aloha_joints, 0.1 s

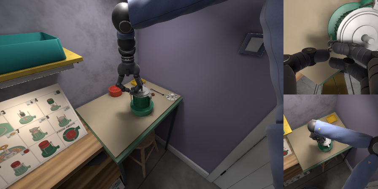R joints 131 22 -115 113 -67 31 -82, 662 -26 176, 0 0 -100, -16 -99 0, 0, tips 0 -13 159, 15 12 161, -15 7 159. Torso joints 525. Base. Head -8 36. Camera 142 -16 536, 80 -12 -59, -15 -99 0
[2.278, 0.383, -2.010, 1.975, -1.175, 0.535, -1.431, 0.00, 0.000, -0.013, 0.159, 0.015, 0.012, 0.161, -0.015, 0.007, 0.159, 0.525, 0.000, 0.000, 0.000, -0.147, 0.632]

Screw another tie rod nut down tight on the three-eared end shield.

[2.273, 0.382, -2.013, 1.971, -1.174, 0.530, -1.435, 0.00, 0.000, -0.010, 0.157, 0.015, 0.007, 0.159, -0.015, 0.007, 0.159, 0.525, 0.000, 0.000, 0.000, -0.145, 0.632]
